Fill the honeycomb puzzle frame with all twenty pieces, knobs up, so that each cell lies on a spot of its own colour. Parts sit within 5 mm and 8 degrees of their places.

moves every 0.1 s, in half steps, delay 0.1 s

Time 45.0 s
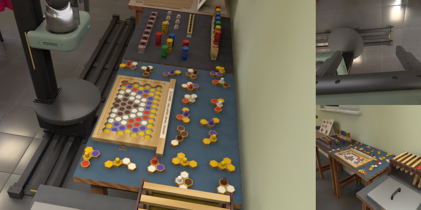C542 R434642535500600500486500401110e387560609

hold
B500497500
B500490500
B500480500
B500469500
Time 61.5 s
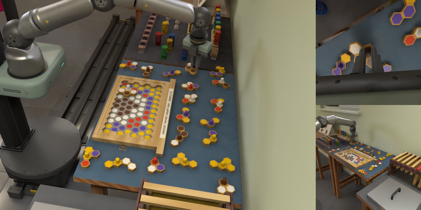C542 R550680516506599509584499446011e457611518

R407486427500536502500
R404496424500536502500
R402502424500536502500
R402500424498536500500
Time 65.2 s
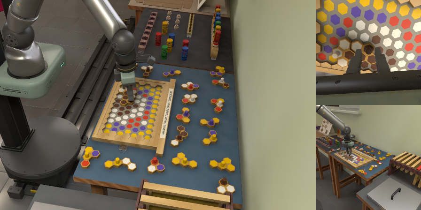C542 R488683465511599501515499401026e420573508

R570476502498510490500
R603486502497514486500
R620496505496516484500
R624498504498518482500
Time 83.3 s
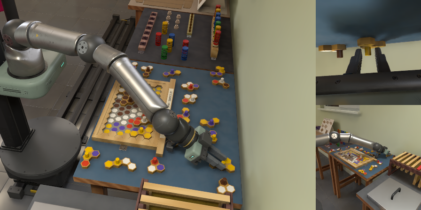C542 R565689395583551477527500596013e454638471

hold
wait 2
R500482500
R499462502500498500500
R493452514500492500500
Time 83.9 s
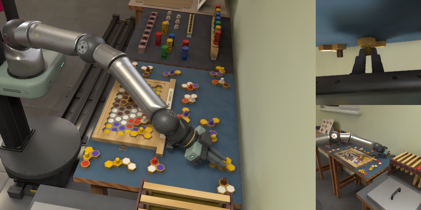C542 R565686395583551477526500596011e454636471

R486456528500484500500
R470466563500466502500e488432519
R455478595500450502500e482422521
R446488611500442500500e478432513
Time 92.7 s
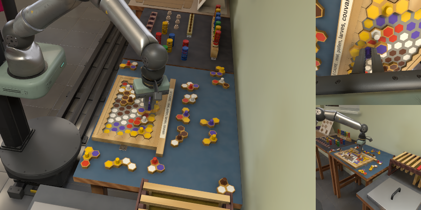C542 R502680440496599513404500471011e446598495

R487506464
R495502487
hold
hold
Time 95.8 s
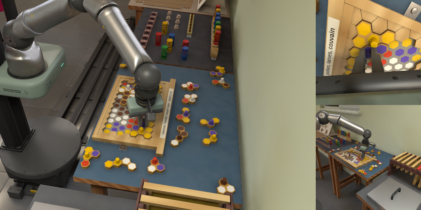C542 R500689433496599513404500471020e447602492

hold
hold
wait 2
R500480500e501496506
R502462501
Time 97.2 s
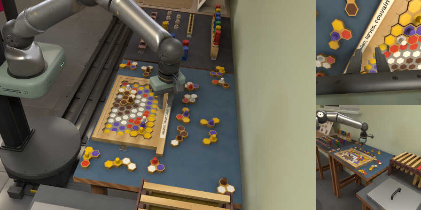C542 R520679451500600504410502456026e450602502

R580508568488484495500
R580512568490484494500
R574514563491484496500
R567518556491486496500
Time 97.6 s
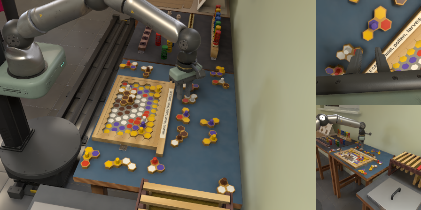C542 R540682467505600495417501444026e457611511

R546516538493490497500
R523512519496494499500
R510506506
hold
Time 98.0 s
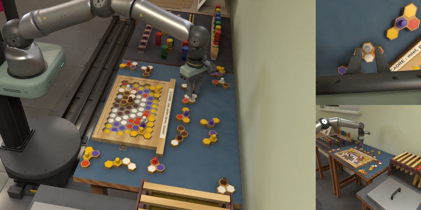C542 R546684473506599491421499439026e460617513

hold
hold
hold
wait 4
R500512498
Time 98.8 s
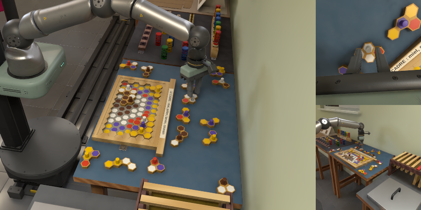C542 R546684473506599492420500439026e460616512

R500526498
R500528500
R500522502
R500516500e503508505
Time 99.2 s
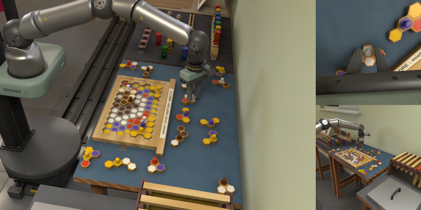C542 R546690473506599492420500439026e460618513

R500510500e502506508
R500504500
hold
R500500500500500500474
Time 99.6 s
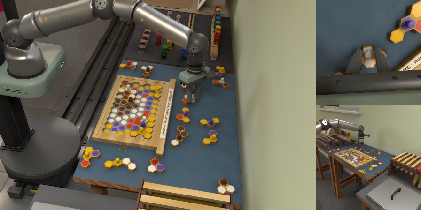C542 R546691473506599492420500439026e461619514

hold
hold
hold
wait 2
R500482500
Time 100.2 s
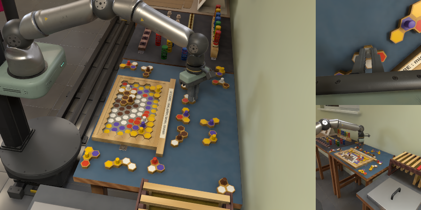C542 R546691473506599492420500439011e461619514

R498464499
R486454493500492500500
R472456486500478500500
R443462474500456500500
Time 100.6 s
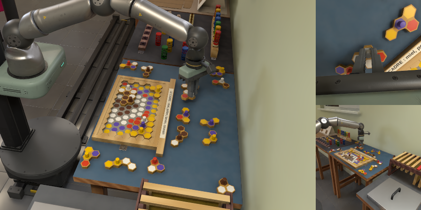C542 R543682471507599492425500433011e458612513

R413476463500436500500
R397488456500426500500
R392498453500424502500
R392504453500422502500
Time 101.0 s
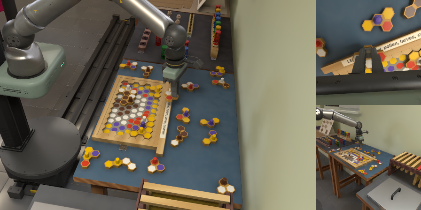C542 R522679462510599497470500405011e444592510

R395504455500422502500
R402506457498428500500e445458466
R413506463498436500500e454468472
R441506475500456502500
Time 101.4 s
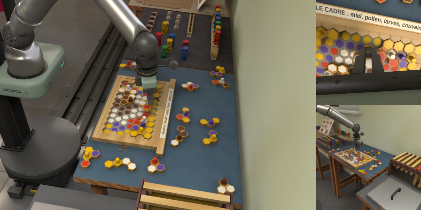C542 R501680453511599502524499403011e431582502

R468504485500476502500
R486504495
R495500497500498500500
hold
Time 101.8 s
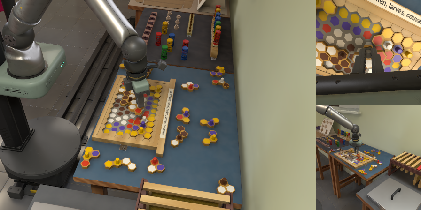C542 R496681450510599503534500406011e429580500

hold
R502508500
R502518500
R500524500
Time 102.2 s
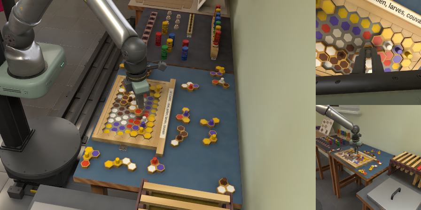C542 R496682450510599503534500406011e429581499

R500524500
R500520500
R500516500
R500514500
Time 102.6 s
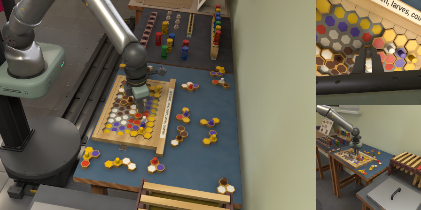C542 R496687450510599503534500406011e431582498

R500512500
hold
hold
R500500500500498500515
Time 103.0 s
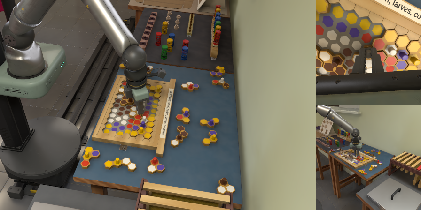C542 R496689450510599503534500406011e432583498

hold
hold
hold
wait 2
R500482500
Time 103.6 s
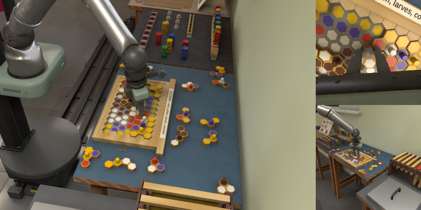C542 R496689450510599503535500406026e431583498

R501462498500500498500
R510458489495492497500
R523466474488482495500
R546478450476462487500
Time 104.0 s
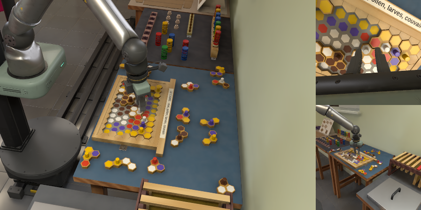C542 R499681448512599500541495409026e429581498

R567486425465444484539
R580494413457436483500
R584496410454434486500
R586496410448434490500
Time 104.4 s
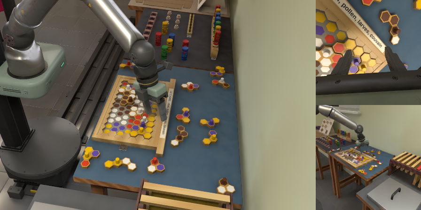C542 R513679432526595483571469437065e432585494

R585496408445436492500
R584496410442440497500
R583496408440442500500
R584496410437444503500
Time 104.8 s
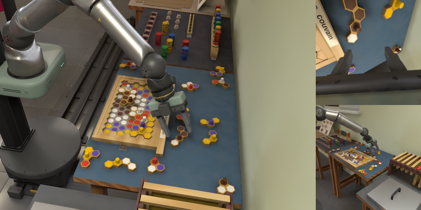C542 R534678410545580460587451501065e440597483

R582498411433448505500
R584504412430452510500
R582510411431458512500
R577516418433464514500
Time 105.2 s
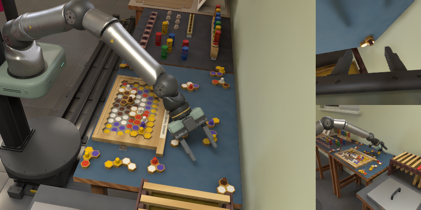C542 R552678390557559443580472553065e449617475

R568518431439470512500
R547518454457480508500
R525516474475488506500
R512506491
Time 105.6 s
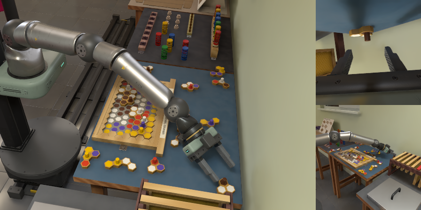C542 R562682380563544436572497569065e453637470

hold
R500500500498500499500
R500502500
hold
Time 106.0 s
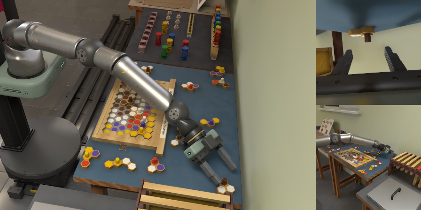C542 R563682379564542436571500571065e454641470

hold
hold
R500514500500500500461
R500526500
R502528500
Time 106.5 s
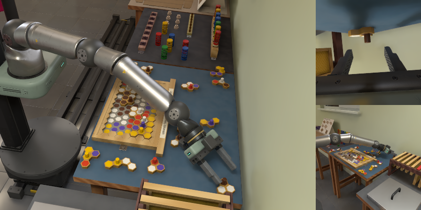C542 R563683379564542436571500571050e454642470

R500522500
R500516498
R500510500
hold
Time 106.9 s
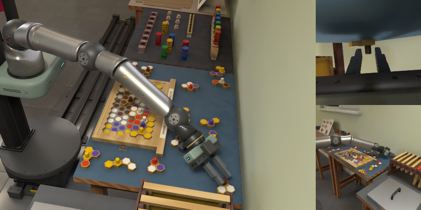C542 R563689379564542436571500571026e454646469

hold
hold
R500500500500500500474
hold
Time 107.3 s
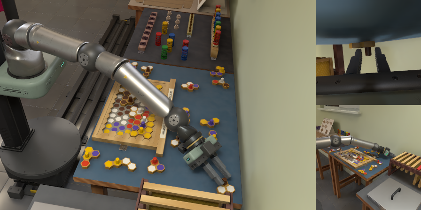C542 R563689379564542436571500571026e454646470

hold
hold
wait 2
R500482500
R499462502500502500500
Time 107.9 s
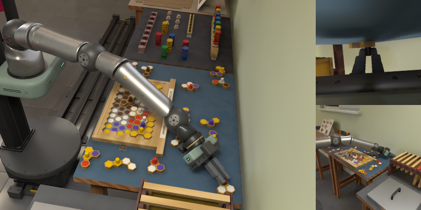C542 R563689379564542436571500571011e454646470

R488454509500508500500
R476458520502516501500
R453468538502530501500
R433480549500542500500
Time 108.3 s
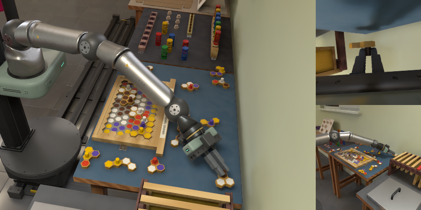C542 R560680381560542432575500566011e456635475

R421484556498552500500
R405490566498562500500
R395496578498566500500
R390500583499568502500
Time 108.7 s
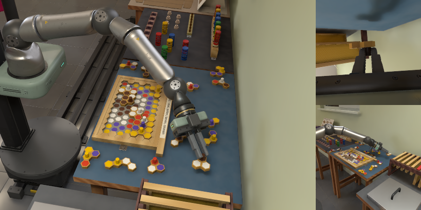C542 R543677393532543415594499535011e463628505

R389502586500570502500
R392502589500570502500
R392502591500570502500
R390504592500570502500
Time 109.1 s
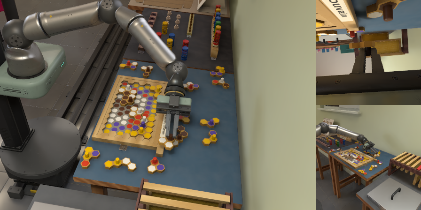C542 R519677412486542410599499485011e464628525

R391504594500570502500
R393504597500568502500
R397508596500566502500e498502519
R407510592500562502500e499504515
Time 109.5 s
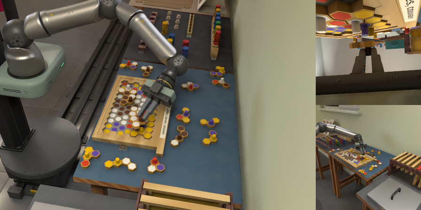C542 R492677435440542432575499434011e463627533

R423510576502554501500e499502506
R452506550502536501500
R477504526500518502500
R490504511
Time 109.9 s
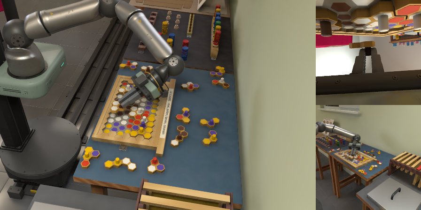C542 R478678448421542455549500413011e462627535

R497502503500502500500
hold
hold
R500510500
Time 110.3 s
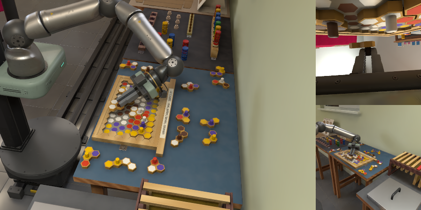C542 R477679449420542457548500412011e462627535

R500520500500502500500
R500524500
R500524500
R500522502
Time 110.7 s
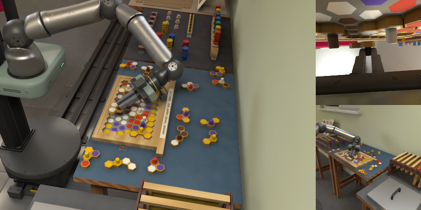C542 R477683449420542457547500412011e463629534

R500518500
R500514500
R500510500
R500506500
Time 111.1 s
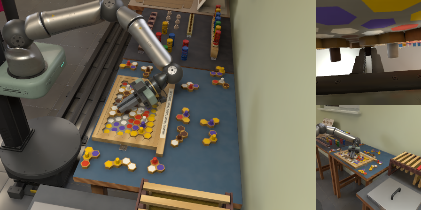C542 R477687449420542457547500412011e464631534

hold
hold
R500500500
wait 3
R500500500500500500515
hold
hold
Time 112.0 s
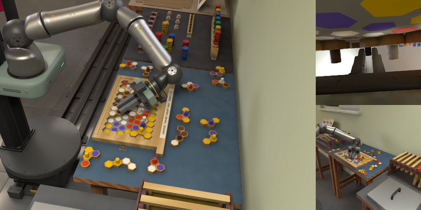C542 R477687449420542457547500412026e464631534

hold
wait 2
R500482500
R502464500502498500500
R506460490505496497500
